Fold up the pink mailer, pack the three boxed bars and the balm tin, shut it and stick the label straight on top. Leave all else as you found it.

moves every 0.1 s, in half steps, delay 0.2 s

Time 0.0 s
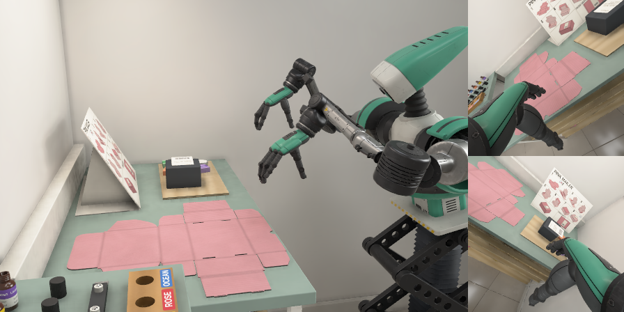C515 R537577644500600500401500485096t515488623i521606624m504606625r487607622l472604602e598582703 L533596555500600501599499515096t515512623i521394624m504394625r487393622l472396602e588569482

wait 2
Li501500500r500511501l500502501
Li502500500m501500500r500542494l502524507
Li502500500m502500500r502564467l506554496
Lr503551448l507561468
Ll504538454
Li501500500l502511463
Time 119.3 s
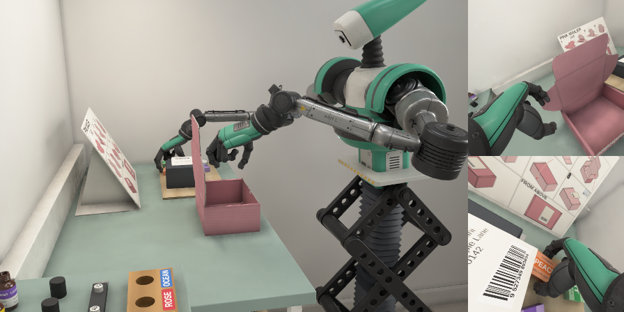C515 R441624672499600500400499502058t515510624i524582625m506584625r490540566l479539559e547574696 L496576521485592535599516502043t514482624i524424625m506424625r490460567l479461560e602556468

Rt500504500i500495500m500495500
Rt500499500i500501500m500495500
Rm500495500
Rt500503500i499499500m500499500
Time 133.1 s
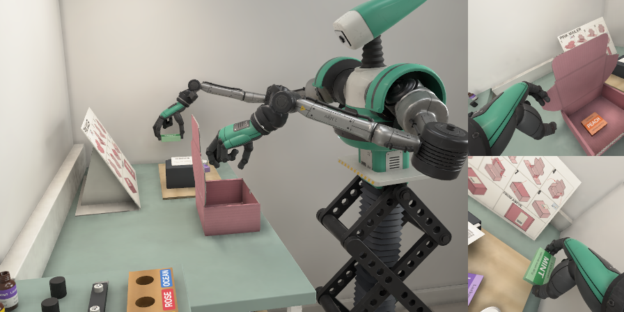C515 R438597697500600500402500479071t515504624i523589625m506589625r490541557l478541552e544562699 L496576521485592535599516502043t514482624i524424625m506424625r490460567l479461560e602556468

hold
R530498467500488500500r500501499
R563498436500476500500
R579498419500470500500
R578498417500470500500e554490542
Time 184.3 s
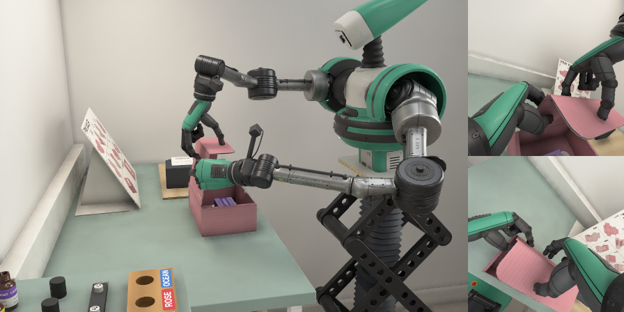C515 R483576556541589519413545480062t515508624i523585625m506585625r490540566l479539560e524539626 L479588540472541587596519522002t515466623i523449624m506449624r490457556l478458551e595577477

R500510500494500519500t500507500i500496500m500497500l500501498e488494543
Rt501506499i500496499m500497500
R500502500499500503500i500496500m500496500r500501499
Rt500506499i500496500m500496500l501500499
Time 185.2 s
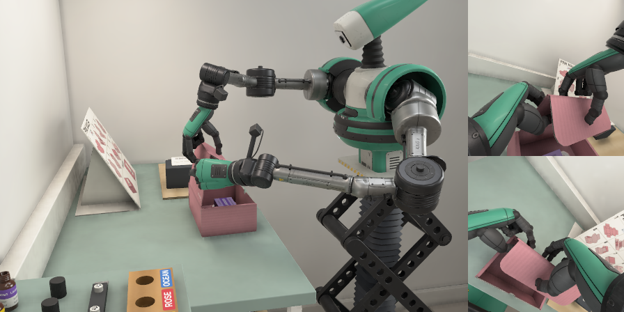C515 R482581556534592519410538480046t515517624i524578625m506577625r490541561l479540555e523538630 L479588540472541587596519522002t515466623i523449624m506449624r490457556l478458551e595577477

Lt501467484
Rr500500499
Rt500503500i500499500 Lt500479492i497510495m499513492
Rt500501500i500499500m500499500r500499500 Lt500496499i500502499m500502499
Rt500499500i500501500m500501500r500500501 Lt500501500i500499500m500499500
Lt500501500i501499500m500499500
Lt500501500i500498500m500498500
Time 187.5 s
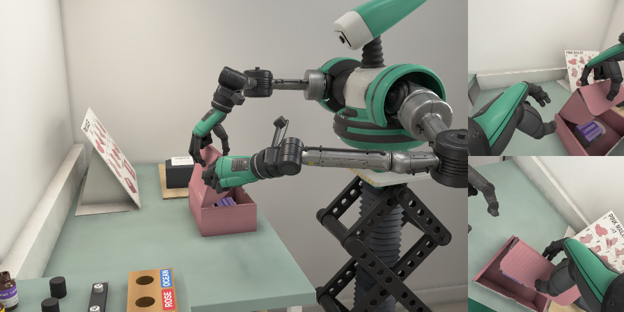C515 R487583557516598515404519478049t515515624i524579626m506579625r490542560l478541553e521540640 L494586513477571566597525507039t516481624i524427625m506426625r490460566l479461559e611559468

R533530509492500535500m500499500
R531532508492500535500
R531536508492500535500
R528538507493500537500t500503500
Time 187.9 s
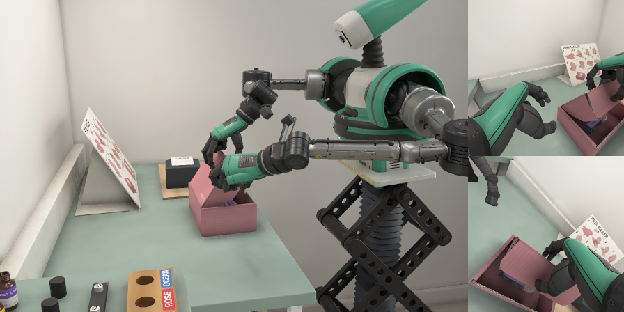C515 R494589559487599508403489478049t515515624i524580626m506579625r490542560l478541553e520542648 L497586511479576561597525502040t516481624i524426625m506426625r490460566l478461560e613555467

R524540506493500537500i500498500
R522540507492500535500m500499500e501514485
R519540506491500533500
R514534503493500528500
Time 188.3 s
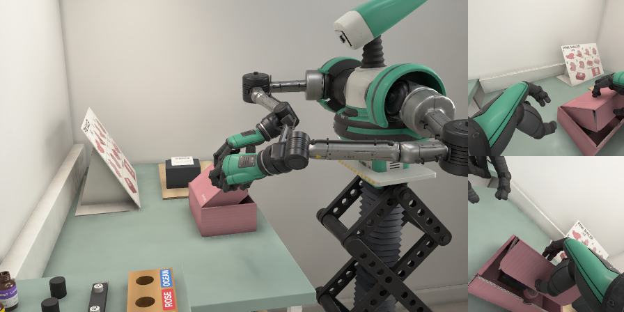C515 R499596560461592502410463479049t515515624i524579626m506579625r490542560l478541553e520545647 L497586511479576561597525502040t516481624i524426625m506426625r490460566l478461560e613555467

R507522502496500518500i499498500
R503512501
hold
hold
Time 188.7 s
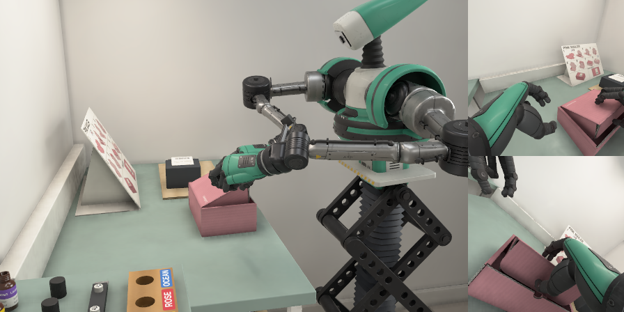C515 R501600561446584498417447481049t515515625i524579626m506578625r490542560l478541553e520548644 L497586511479576561597525502040t516481624i524426625m506426625r490460566l478461560e613555467

hold
Rt501504500
Rt501503500i500500499m500500499
R500502500499500492500
R502502499500498483500t501501499i500501500m500501500
R504500500500496477500m500501500
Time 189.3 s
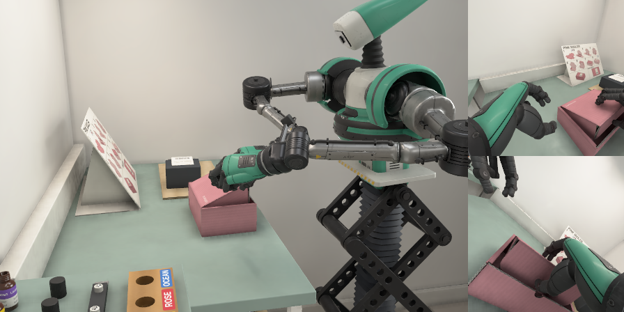C515 R501601561446584498417447481050t515515625i523580625m506579625r490542560l478541553e520548644 L497586511479576561597525502040t516481624i524426625m506426625r490460566l478461560e613555467

R506502500499496475500t500500499i500501500m500501500
R508504499502496471500t500498500i501503500m500503500e500496517
R511504500506498466500i501502500m500501500e500492511
R509504501507500463500t500495501i501503501m500502501r500500502l500499502
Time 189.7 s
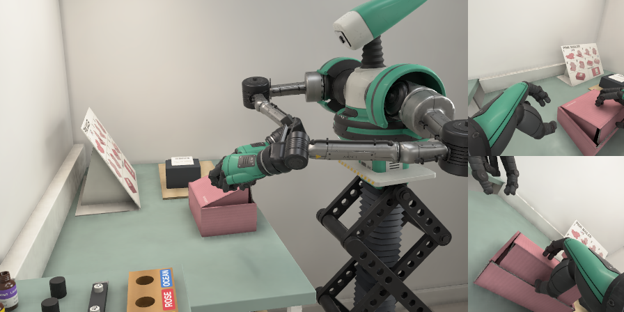C515 R503601561461592497410461480053t516515624i523582625m506582625r490542560l478541553e520548648 L497586511479576561597525502040t516481624i524426625m506426625r490460566l478461560e613555467

R510506503507500463500i500501500r500498503l501498503
R509508501509500462500m501500500r500499505
R505510502509500462500i500499500m501498500r500499503l501499503
R503512501507498467500i500499500r500500502l500500502
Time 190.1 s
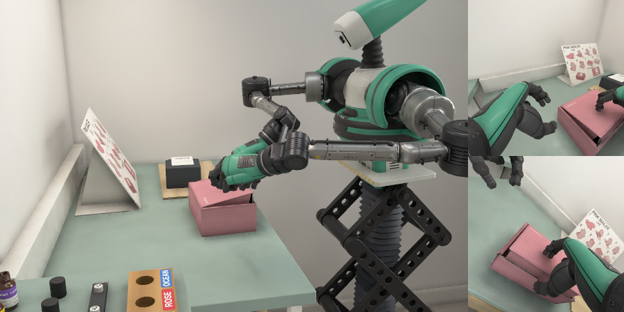C515 R506603561486599502403487478062t515510625i524586626m506587626r490541562l479539556e520548650 L497586511479576561597525502040t516481624i524426625m506426625r490460566l478461560e613555467

R503512501505498474500i500498500m500497500r500500502l500500502
R503512501506500481500
R500508500503500486500i500497500m500499500l500500501
hold
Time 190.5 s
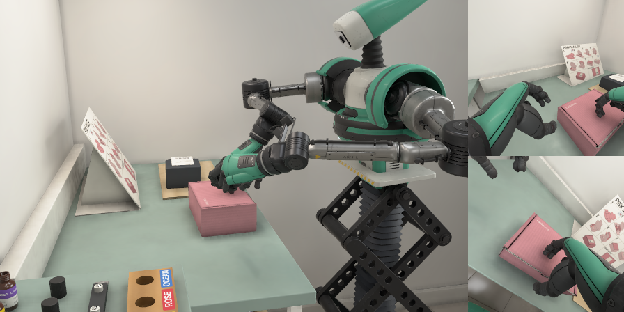C515 R507605562508599507403509477061t515509625i524586625m507584626r490540565l479539558e520550650 L497586511479576561597525502040t516481624i524426625m506426625r490460566l478461560e613555467

Ri500497500
R503508501501500497500
hold
R503506501i500496501
R503490501
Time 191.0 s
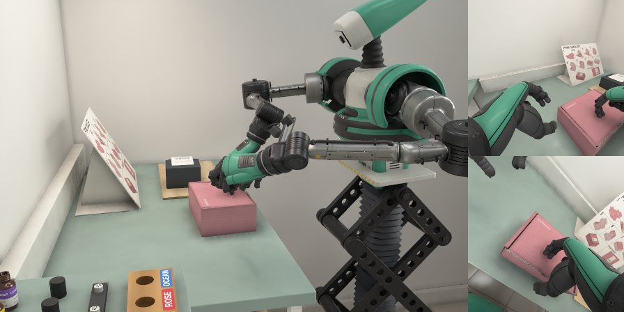C515 R507605561512599508404513477061t515509625i524586625m507584626r490540566l478539559e520550650 L497586511479576561597525502040t516481624i524426625m506426625r490460566l478461560e613555467

R503468501m500499500e498478501
R493438511502514495500t500504500i500499500m500497500 L500498500
R485418527502532489500t500513499i500496499m500493499r500500498l500501498
R470426552501540485500t500502500i500499500m500498500r499500500l500500501
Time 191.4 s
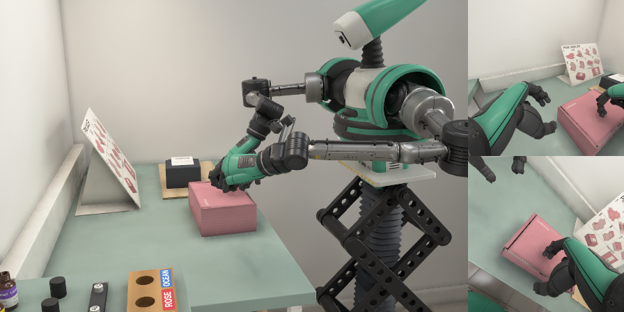C515 R507601562513599508404515478059t515509625i524582626m507583626r490540566l479539559e520549650 L497586511479576561597525502040t516481624i524426625m506426625r490460566l478461560e613555467

R456448576500542483500t500506499i500495499m500495499r500500499l501500500
R447466591498542484500t500497500i500499500m500501500r500500501l501500501e506488562
R446474595498542484500t499500500i500498500m500499500
R447480597496542484500t500499500
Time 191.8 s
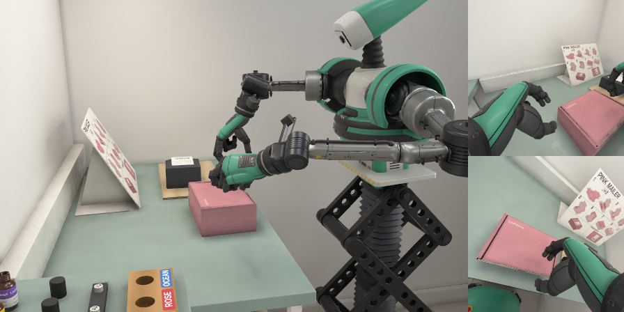C515 R501588574526597503404525507047t515517624i524578625m507578625r490540565l479539559e520544655 L497586511479576561597525502040t516481624i524426625m506426625r490460566l478461560e613555467

R449486596496542484500t500501500i500498500m500499500
R447488599494540485500t500505500i500498500m500498500
R447490599492540486500t500501500i500499500m500499500e520498559
R447494599493542488500t500503500i500498500m500498500
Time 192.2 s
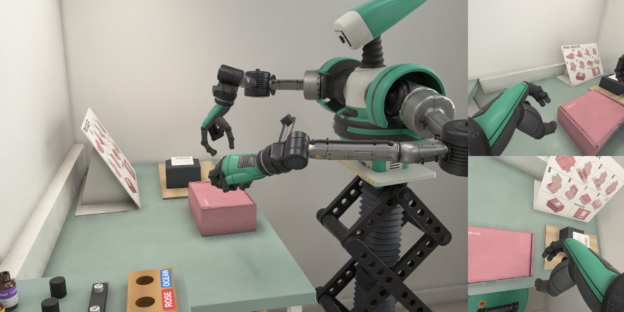C515 R488583596536592488415538537045t515517624i524577625m507578625r490540566l479539559e524544672 L497586511479576561597525502040t516481624i524426625m506426625r490460566l478461560e613555467

R447496599491542488500t501513498i499493499m500493499r500500498l500500499
R449500598489542489500t500503500i500497500m500497500r500499500l500500501
R449502598489542489500t500508498i500495499m500496499r500500499l500500499
R450504600489542489500t499497501i501501501m500500501r500500501l500500501
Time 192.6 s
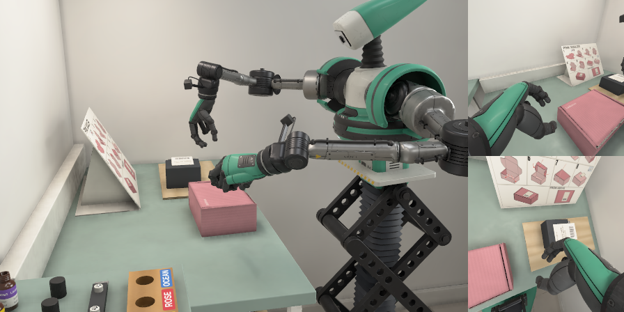C515 R479582614538588472431547555033t516524624i523572625m507573625r490540565l479539559e527544680 L497586511479576561597525502040t516481624i524426625m506426625r490460566l478461560e613555467

R450504600488540490500t500502500i500499500m500498500e518498532
R451508597486540492500t501512498i499494499m500494499r500500498l500500499
R451510597487542494500t500501500i500496500m500497500r500500501l501500500
R451514597485542495500t500502500i500498500m500498500r500500501
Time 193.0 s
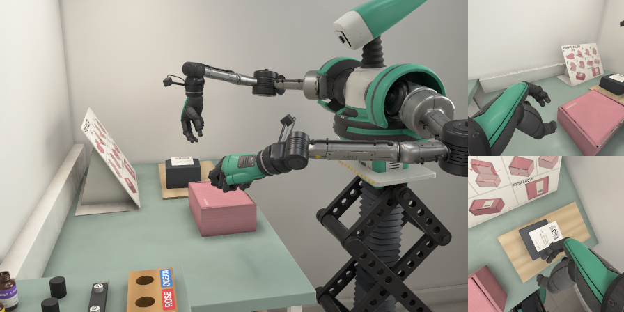C515 R468583634534582453454558568031t515525624i524571625m507571625r490540566l479539559e531545688 L497586511479576561597525502040t516481624i524426625m506426625r490460566l478461560e613555467

R453516597485542495500t499494502i501502501m500501501l500500501
R456520593486540497500t500499500i500499500m500499500
R460520586487538499500t501510498i499494499m499494499r500500498l500500499
R471516560491526499500t500500501i500498500m500498500r500500499l501500500
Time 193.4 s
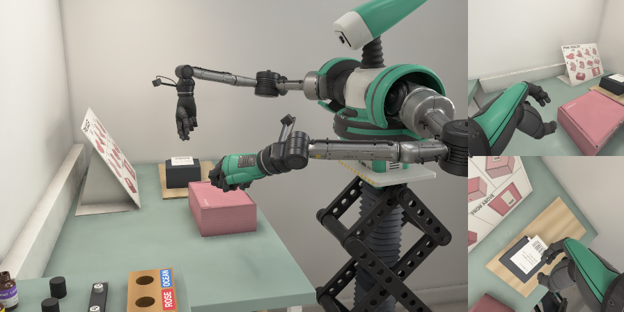C515 R457586654521574436479567571026t515528624i524568625m507569625r490540566l479539559e534546691 L497586511479576561597525502040t516481624i524426625m506426625r490460566l478461560e613555467

R486508531496514500500t500507499i500497499m500497499r500500499l500500499
R495502508t499494501i501502501m500501501r500500501l500500501
hold
hold
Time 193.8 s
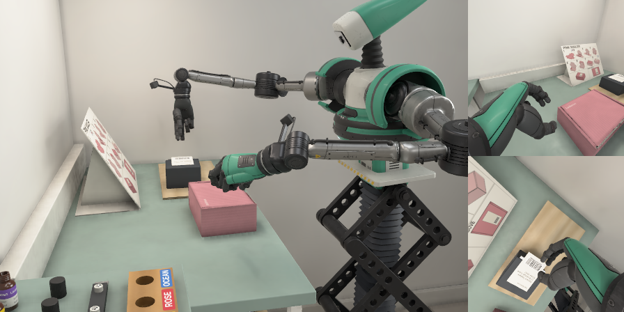C515 R452589665510570429491571570017t515533623i524564625m506565624r490540565l479539559e534547691 L497586511479576561597525502040t516481624i524426625m506426625r490460566l478461560e613555467

hold
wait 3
R503498501
hold
hold
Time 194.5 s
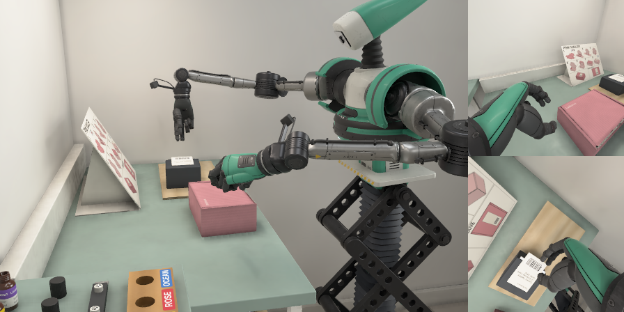C515 R451589664510570430491571570024t515528624i524566626m506566625r490540566l479539560e534547691 L497586511479576561597525502040t516481624i524426625m506426625r490460566l478461560e613555467

hold
R500540496
R501578491e506524504
R503592480e505528502
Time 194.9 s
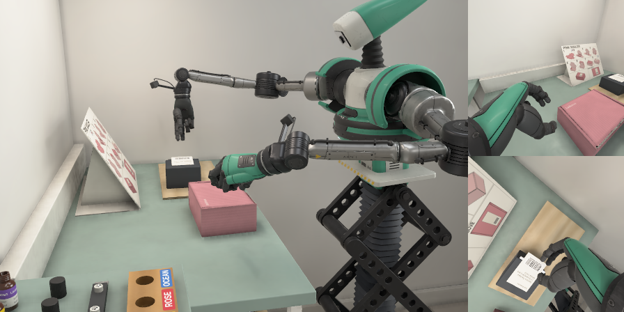C515 R452591664510570430491571570024t515527624i524566626m506566625r490540566l479539560e534548692 L497586511479576561597525502040t516481624i524426625m506426625r490460566l478461560e613555467

R503578469
R505548462
R506516464t500502500i500497500m500498500
R505498479t501504499i499497499m500498499l500500499
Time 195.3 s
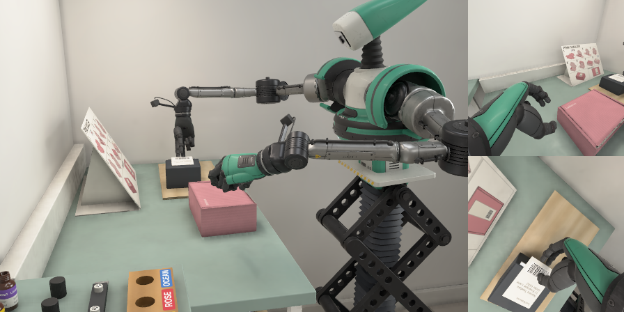C515 R452607658510570430491571570024t515527624i524566626m506566625r490540566l479539560e535554691 L497586511479576561597525502040t516481624i524426625m506426625r490460566l478461560e613555467

R501494497t500502500i500497500m500498500l501500500
R500492506t500500501i500499500
R498492507t500503500i500497500m500498500r500500499l500500499
R500492504t500501500r499500500l499500500
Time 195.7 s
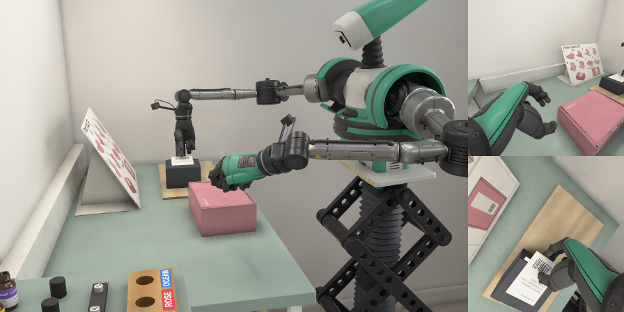C515 R453607656510570430491571570019t515530624i524563625m506564625r490540566l479539560e535554691 L497586511479576561597525502040t516481624i524426625m506426625r490460566l478461560e613555467

R500492504t500505500i500495500m500495500r499500500l500500501
R500492506i500495500r500500501l500500501
R498494507t500504500m500496500
R500496504t500504500m500496500
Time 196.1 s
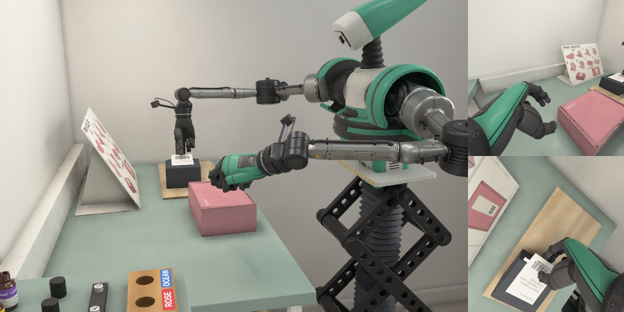C515 R453605657510570430491571570012t515533624i524559625m506560625r489540566l478539560e535553691 L497586511479576561597525502040t516481624i524426625m506426625r490460566l478461560e613555467

Rt500504499i500498499m500498499r500500499l501500499
Rt500501500i500498500m500498500l501500500
Rt500504500i500496500m500496500
hold
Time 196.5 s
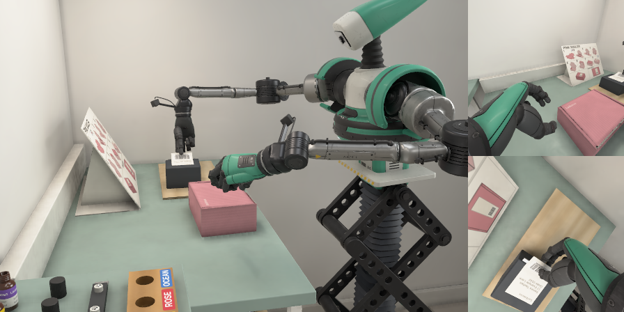C515 R453605658510570430491571570004t515537624i524555625m506556625r490540566l479539560e535553691 L497586511479576561597525502040t516481624i524426625m506426625r490460566l478461560e613555467

Rt500504500i500496500m500495500
R501496497t500501500i500499500m501500500
R503472486t500506498i499498499m500498499l500500499
R505448473t501512495i498496497m500496497r500500497l500500497
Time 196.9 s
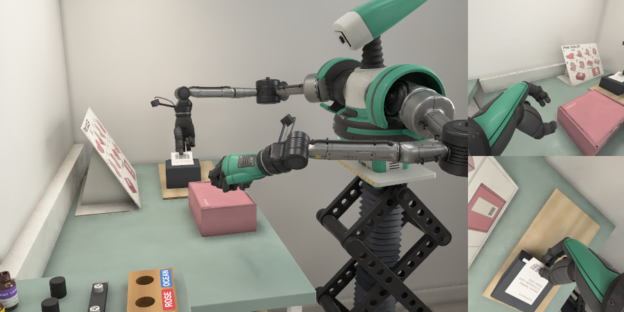C515 R453605658510570430491571570000t515539625i524553626m506553626r490540566l479539560e535553691 L497586511479576561597525502040t516481624i524426625m506426625r490460566l478461560e613555467

R506434466t501514494i498494497m499494496l501500497
R507434463t501512495r500500497
R506434464t501512496i499493498r500500497l501501497
R504434466
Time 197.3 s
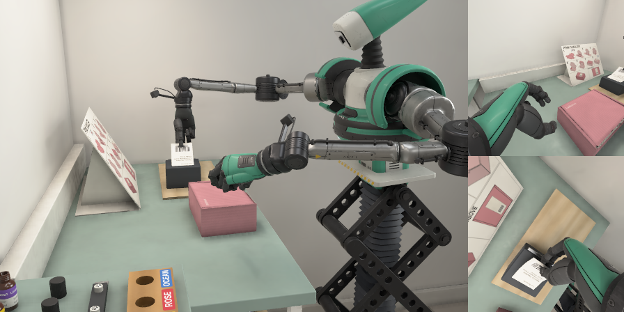C515 R454594652510570430491571570000t515542623i523553625m506552624r490540563l479539557e534550691 L497586511479576561597525502040t516481624i524426625m506426625r490460566l478461560e613555467

R504436471m500494498r500500497e491474488
R504444477r500501497l500500498e491476488
R503460486e495484491
R502478493r500501497l500500498e496490495
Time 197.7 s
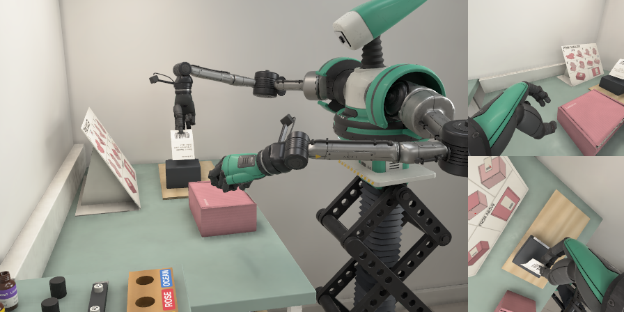C515 R455581646510571430491571570000t515541624i524552625m506552625r490540560l479540554e532546689 L497586511479576561597525502040t516481624i524426625m506426625r490460566l478461560e613555467

hold
hold
R500500500m499494497r499501499l500501499
hold
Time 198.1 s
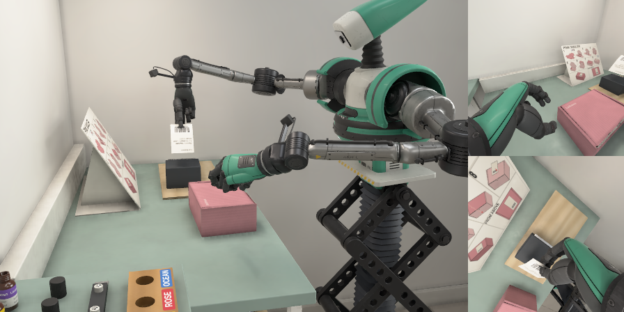C515 R455577644510571430491571570000t515541624i524552625m507552625r490541557l479540552e531543688 L497586511479576561597525502040t516481624i524426625m506426625r490460566l478461560e613555467

R501500497500496500500 L501500502498502501500t499499500m500501500
R504500483500472500500r500502499l500501499 L495502508493514503500
R508502469500446500500 L489502515487526505500t500498500
R510504458501434502500 L484504519482532504500t500499500i500501500
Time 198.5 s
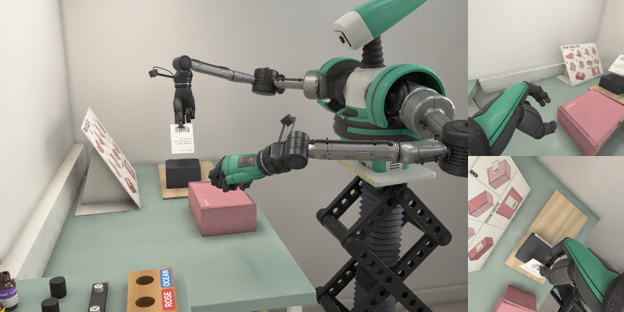C515 R455577644512570430489571570000t515541624i524552625m506552625r490542556l478541551e531543688 L497586511480577561597525500039t515481624i524426625m506426625r490460566l478461560e613555467

R512504457501432502500 L484504519481534505500
R512504457500430500500 L486504520481534505500t500495499i499503500m500503499l500500499
R514504458500430500500 L486502520481534507500t500498500i500502500m500502500l501500500
R515504456500430500500 L486502520481534507500t500496500i500502500m500502500
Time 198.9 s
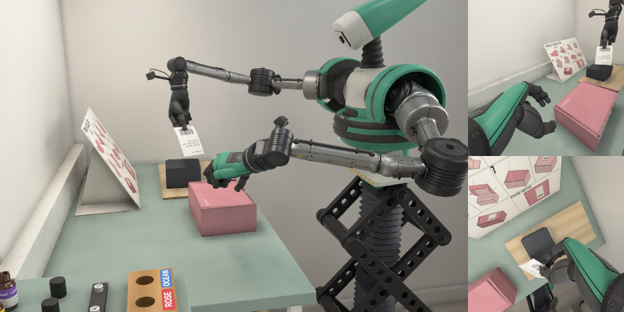C515 R458577636543570443458571557000t515541624i524552625m506552625r490543556l478542551e528543681 L495588515491584554593527475037t515480624i524427625m506427625r490460566l478461560e604565470

R515502456501432502500e484488459 L486504520481534505500t500501500
R515502456501432502500 L486504520481532505500
R515502456500430500500 L487502522481532505500t499500500
R517504455500430500500 L489502521482532504500t500499500m500501500
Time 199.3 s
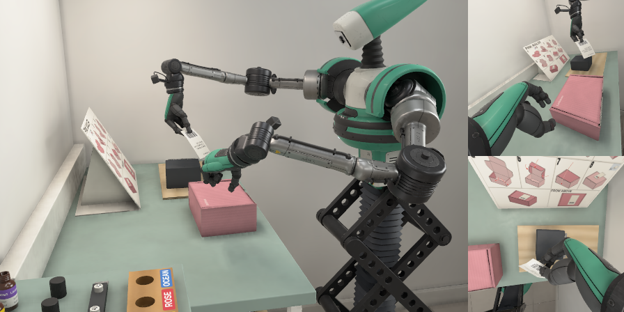C515 R462578628565571471436571529000t515541624i524552625m506552625r490543556l478542551e524542671 L492589519499590543582525449032t515477624i524429625m506429625r490460566l479461559e593570474

R519504454500430500500 L489504521482534504500i500501500
R519504454500432500500 L489504521481534507500t501496499i500503499m500503499
R519502454498432501500 L487504522481534507500t500499500i500502500m500501500
R522502455498430501500 L487504522481532505500t500495500i500502500m500502500
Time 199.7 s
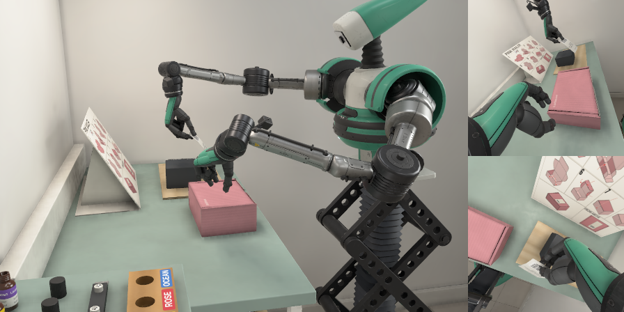C515 R466579620571570507430571494000t515541624i524552625m506552625r490543556l478542551e521541662 L490590523505595530567519428031t515476624i524430625m506430625r490460566l479461559e582571479

R524504457501430502500e497494475 L489504521481532505500t500500501i500500501
R524504457501432502500 L489504521481534505500t500497500i500501500m500502500
R524502457500432500500 L489504521482534504500t501493498i499504499m500505499r500500497l500500498
R524502457500432500500 L489504521482532504500t500501500i500501500m500500501r500499500l500499500
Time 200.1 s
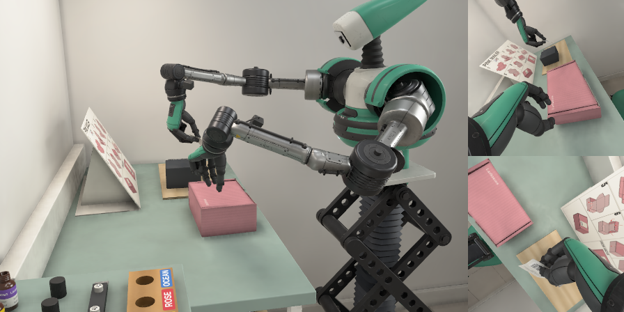C515 R470580612558570541441571461000t515541624i524552625m506552625r490543556l478542551e520540655 L487592527507599515546510412026t515473624i524432626m506432625r490460566l479461559e572570485

R525502459500432500500 L490504519483530506500m500499500r500500501l500500501
R525504459500432500500 L494502513489520504500
R528504460500430500500 Lm500499500
R528502460498430501500e499496492
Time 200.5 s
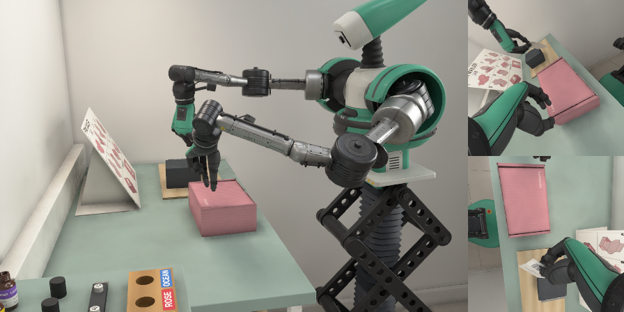C515 R474580604532570564468571438000t515541624i524552625m506552625r490543556l478542551e520540650 L484593530505600502525500403025t515473624i524433625m506433625r490460566l479461559e563567491

R526502462498432501500e501494497
R527502464500432500500
R527504464500432500500
R527504464500432500500
